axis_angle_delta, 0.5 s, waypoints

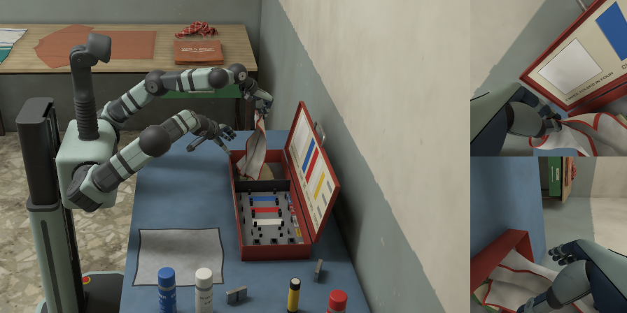R 523 81 149, 64 1 -77, 7 99 7, 81, tips 12 -9 103, 17 89 104, 3 89 105, -10 89 102. L 643 109 250, 4 1 -100, -94 -34 -4, 0, tips 9 -31 105, 16 -39 104, 3 -42 108, -11 -38 102. Base. Camera 382 -1614 1132, 8 85 -52, 100 -8 3

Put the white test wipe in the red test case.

right position: 1.6 1.2 -0.9; rotation: -0.19 -0.97 0.17 5.6; gripper: 6.1; thumb: 0.0 1.3 0.1; index: 0.0 -1.2 0.1; middle: 0.0 -1.3 0.0; ring: 0.0 -1.3 0.0
left position: 0.0 0.0 0.0; thumb: 0.5 -1.7 -0.5; index: 0.0 0.7 -0.2; middle: 0.1 0.7 -0.4; ring: 0.0 0.0 0.0
base: 0.0 0.0 0.0
